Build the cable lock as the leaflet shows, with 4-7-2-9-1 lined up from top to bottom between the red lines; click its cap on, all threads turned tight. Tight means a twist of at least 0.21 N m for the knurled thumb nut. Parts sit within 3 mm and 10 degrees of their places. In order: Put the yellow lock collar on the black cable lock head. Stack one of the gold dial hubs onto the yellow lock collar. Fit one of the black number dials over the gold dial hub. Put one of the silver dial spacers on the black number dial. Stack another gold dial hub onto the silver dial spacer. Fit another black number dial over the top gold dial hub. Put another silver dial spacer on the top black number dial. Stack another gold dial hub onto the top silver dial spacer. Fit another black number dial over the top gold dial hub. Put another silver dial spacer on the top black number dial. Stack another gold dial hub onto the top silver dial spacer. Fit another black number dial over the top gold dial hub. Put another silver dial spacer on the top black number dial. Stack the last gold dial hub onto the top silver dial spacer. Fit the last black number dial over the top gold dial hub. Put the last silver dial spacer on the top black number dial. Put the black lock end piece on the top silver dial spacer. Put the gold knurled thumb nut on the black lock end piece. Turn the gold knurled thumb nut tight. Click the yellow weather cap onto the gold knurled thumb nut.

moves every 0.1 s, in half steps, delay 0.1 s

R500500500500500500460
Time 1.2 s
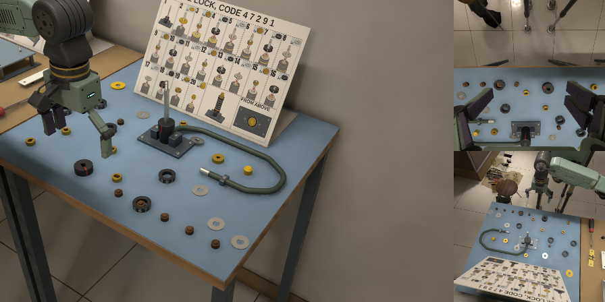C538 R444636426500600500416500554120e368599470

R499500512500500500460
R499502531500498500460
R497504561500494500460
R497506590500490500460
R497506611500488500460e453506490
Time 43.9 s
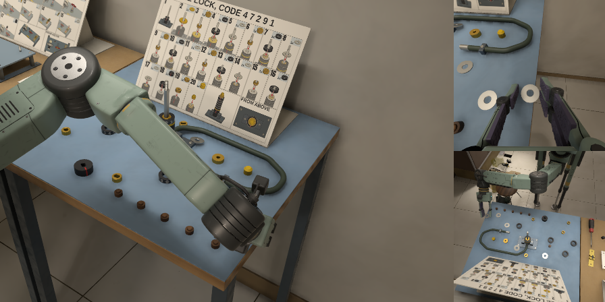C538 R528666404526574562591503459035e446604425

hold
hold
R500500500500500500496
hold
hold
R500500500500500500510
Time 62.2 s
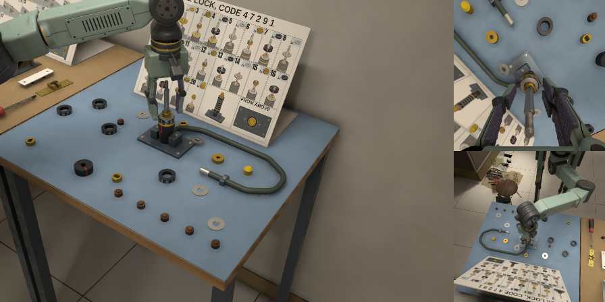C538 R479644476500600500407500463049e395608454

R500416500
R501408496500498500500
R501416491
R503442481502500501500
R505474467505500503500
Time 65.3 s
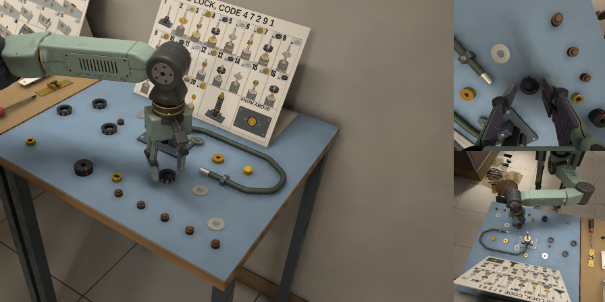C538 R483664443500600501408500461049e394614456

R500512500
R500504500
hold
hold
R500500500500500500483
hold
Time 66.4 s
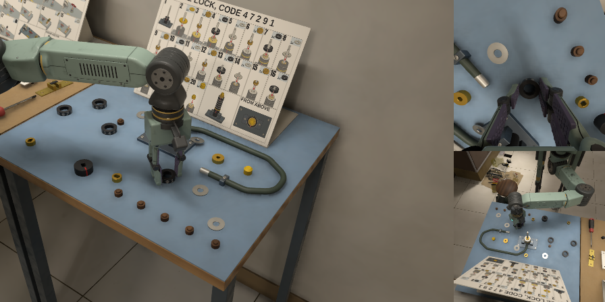C538 R483666444500600500408500461037e394615456

R500500500500500500504
R500490500
R500470500
R499442509
R498416525
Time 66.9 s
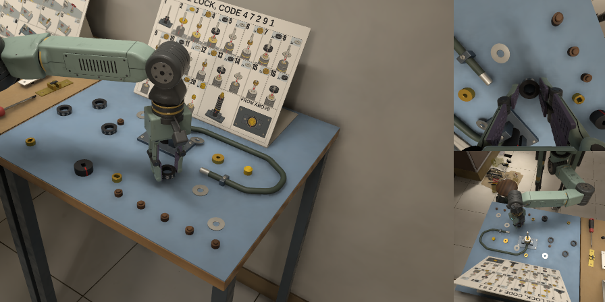C538 R483659444500600500408500461036e394611455

R495398543
R495390557500502500500
R494392566
R494392573
R492408576
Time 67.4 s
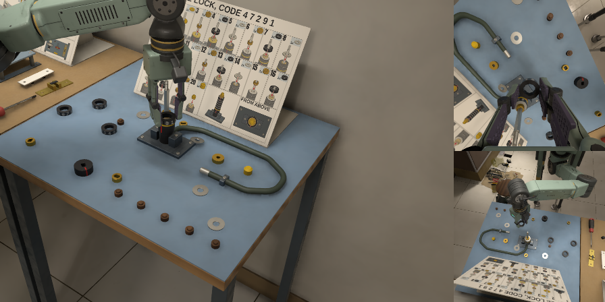C538 R481630460500600499408500462036e397599451

R492434579
R493466570
R495488550
R498498528503502499500
R499502512
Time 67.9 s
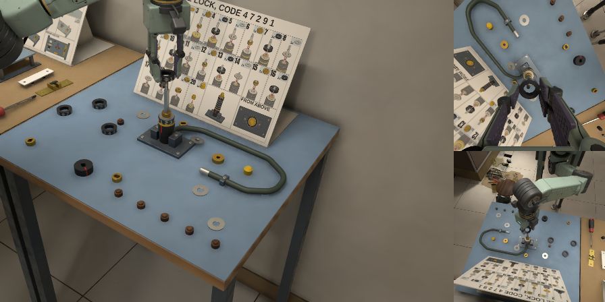C538 R480620475500600500407500462036e402596448

hold
hold
hold
hold
R500518500
R502536501500498500500
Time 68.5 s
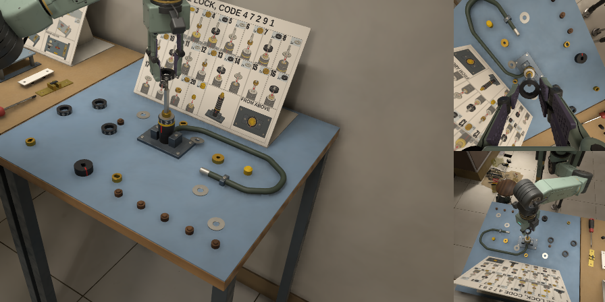C538 R480622476500600500407500462036e401597448

R501554503
R500564500
R500570500
R500566500
R500552500
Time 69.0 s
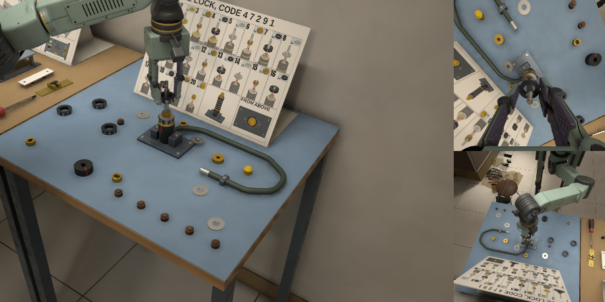C538 R480639476500600500408500462036e397605453

R500538500
R500528500
R500522500
R500514500
hold
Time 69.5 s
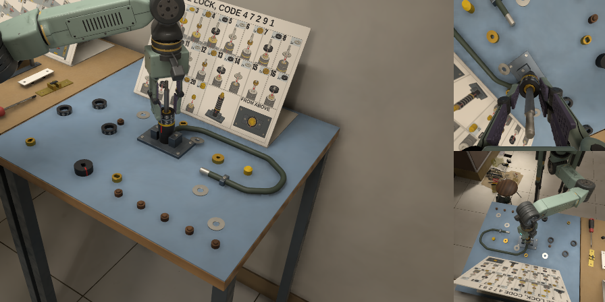C538 R480646476500600500408500462036e395608454

R500502500
hold
hold
R500502500500500500511
hold
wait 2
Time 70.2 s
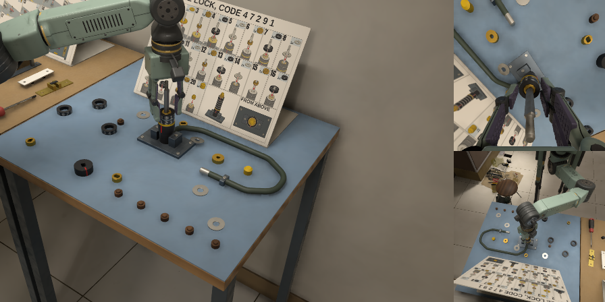C538 R480647476500600500408500462048e395608454

hold
hold
R500490500
R500474500
R500454500500504500500
R500434500500512500500
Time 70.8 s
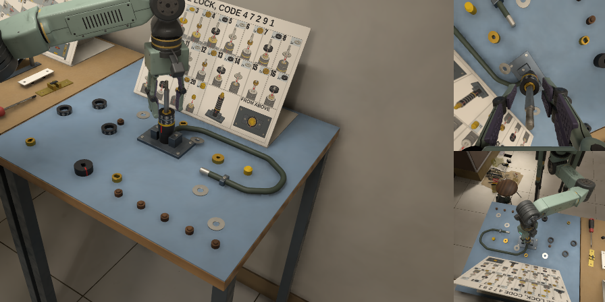C538 R480641476500600500407500463048e396606453

R501420498500518500500
R501412498500520500500
R506428487500520500500
R515452471502520501500
R526488450505520503500
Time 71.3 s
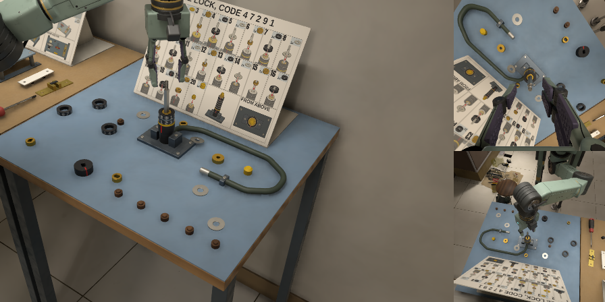C538 R481622473500600500402500480048e402597448

R536520433508526503500
R543540418510532500500
R547552406513538499500
R550558401513542499500
R552558402514542497500
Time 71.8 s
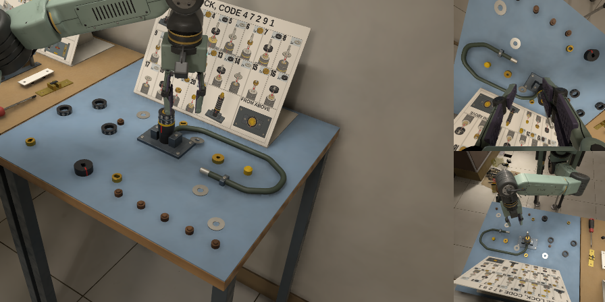C538 R493633450501599511401500512048e406599448

R552558402515542496500
R552558402515540496500
R553558400513538495500e550524490
R553558400511536495500
R544556414509528494500
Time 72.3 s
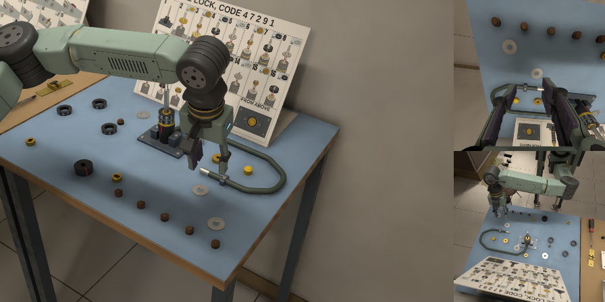C538 R507649423511597522412499547048e419605446

R533552433506520494500
R522546457502514497500
R512534479
R504520493
R500508500
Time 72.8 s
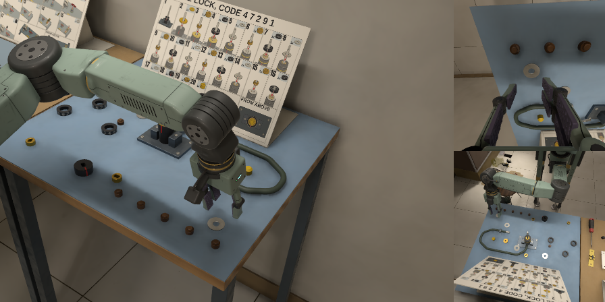C538 R513659412516596524418500557048e426608444

hold
R500500500
hold
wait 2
R500508500501502498460
R500514500501502498460
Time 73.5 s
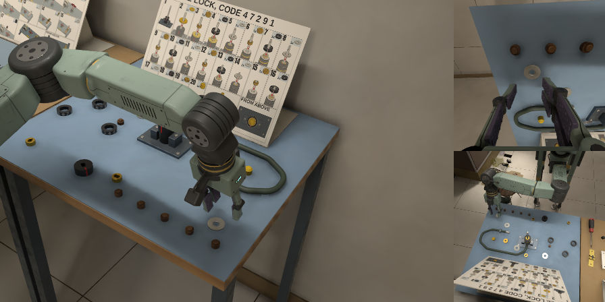C538 R513660412517596524418500557047e425609444

R500516500500502500460
R500516500500502500460
R500516500500502500464
R500516500
R500516500
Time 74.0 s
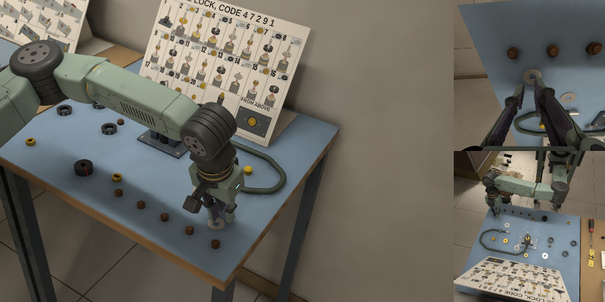C538 R513665412517596524419500558009e425611445

R500514500
hold
R499506497
R492506490
R484506477
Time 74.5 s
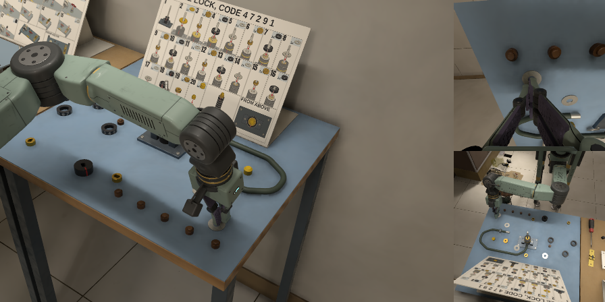C538 R513666412518595524419500558000e425611445

R473506462500498500500
R464506449500496500500
R460506441499500502500
R458506440499506502500
R463506448499506502500
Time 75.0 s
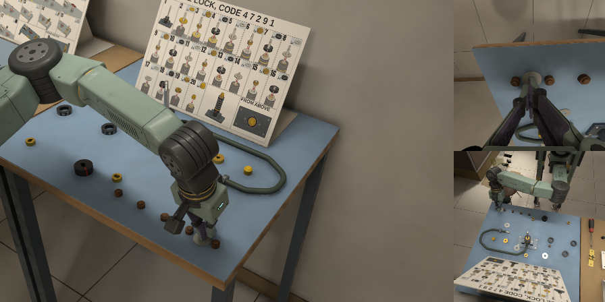C538 R504666399518595524419500559000e425609444

R470504458500504500500
R478504468
R485504480
R492502490
R498498496
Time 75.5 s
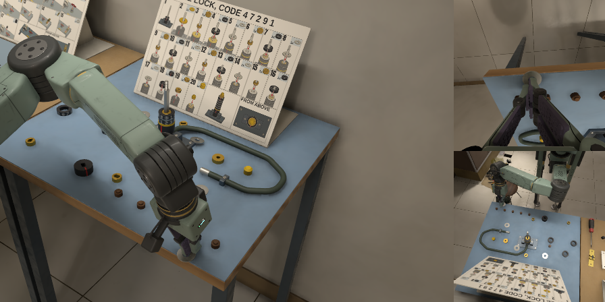C538 R498666392518595524420500560000e426608443

R500490500
R500480500
R500484500
hold
hold
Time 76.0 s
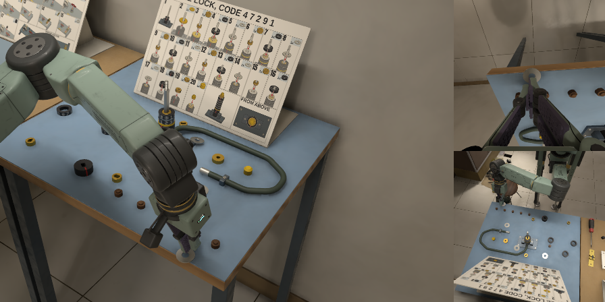C538 R498663392518595524420500560000e425606443

R497500501494490506540e504510501
R496500499487476508540
R494500498479460510540
R492498497472448513539
R492498497466442511500
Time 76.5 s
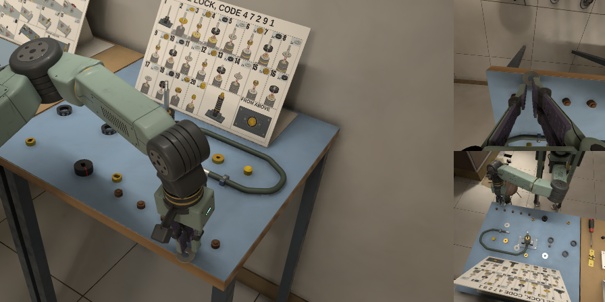C538 R497663391505599512406501535018e426610444

R494500498465440505500
R494500498464438503500
R495500497464440500500
R497500498463438494500
R497498498465440491500
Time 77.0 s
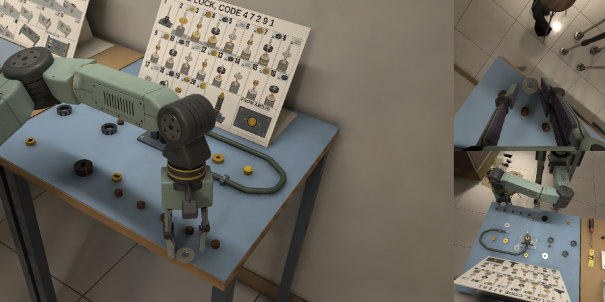C538 R496663391507598480403502477042e416618451

R497498498467438485500
R497498498469438481500
R497500501470440480500
R497500501472440477500e416540521
R497500501478442475500
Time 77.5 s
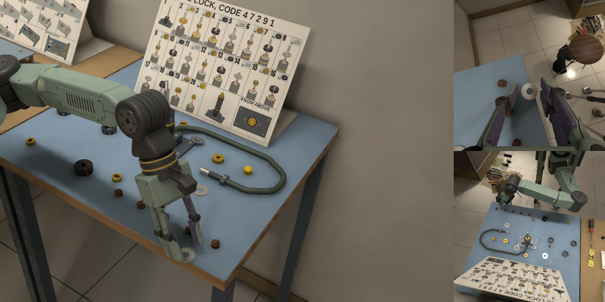C538 R495662390540585466432503427042e395628458

R497500501482448476500
R497502501487462479500
R497502501492478487500
R500500500496490495500
hold
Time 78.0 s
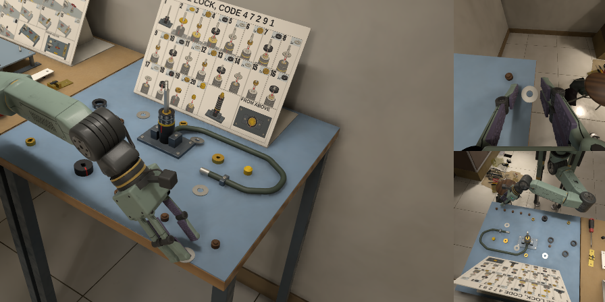C538 R494662390561574474458502409042e384631459

R500500500500500500500
hold
hold
hold
R500510500
R502520501
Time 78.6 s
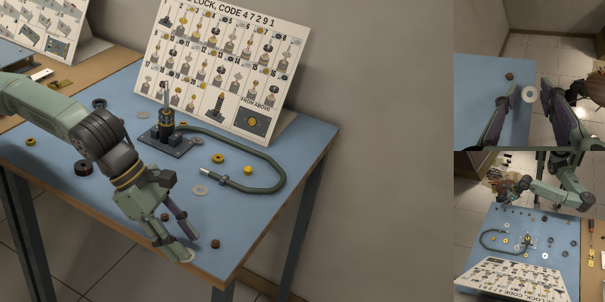C538 R494662390562574474458503409042e384631459

R502522501
R500516500
hold
hold
R500502500
